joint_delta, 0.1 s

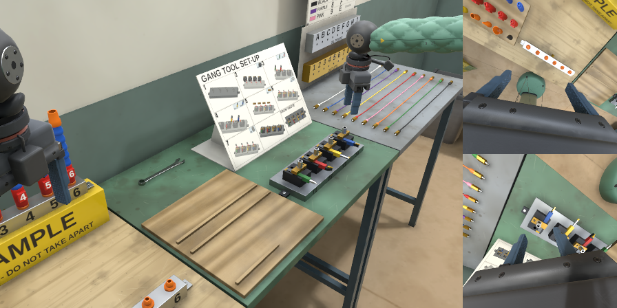R joints 41 110 -53 93 -76 79 140, 465 -912 1022, 0 -1 -100, -46 89 0, 53. L joints 107 28 -88 98 -74 98 -109, 744 6 1207, 0 0 -100, 0 -100 0, 110. Torso joints 641. Camera 350 268 1559, 33 -78 -53, -92 -40 0

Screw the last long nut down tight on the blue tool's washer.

R536530498522511532298531
